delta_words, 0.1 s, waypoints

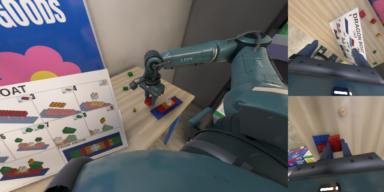R 32 360 331, 0 100 1, -69 -1 73, 31. L -402 58 47, 0 100 -1, 29 1 96, 110. Base. Head -33 45. Camera 414, 0 70 71, 100 0 0

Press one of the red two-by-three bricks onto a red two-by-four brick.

R right 45 down 7 near 29 cw 7 close 31 L near 1 cw 1 B500500500 E500500
